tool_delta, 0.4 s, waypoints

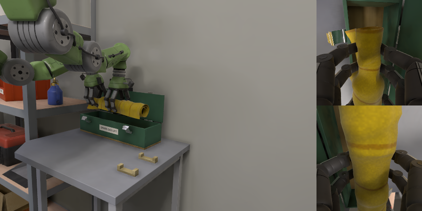R -184 183 975, -3 100 1, -56 -1 -83, 40, tips 18 -26 146, 18 30 146, -18 31 146, -18 -26 146. L -298 171 1052, 11 96 24, 55 -26 79, 24, tips 19 18 146, 18 -22 147, -18 -21 147, -18 17 146. Base. Camera 332, 1 16 99, 100 -5 0

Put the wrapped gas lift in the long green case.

R500468499502498500485t500531486i500456479m500455479r500544477 L501530510499500500485t500470484i500544474m500544474r500459474 B500500500
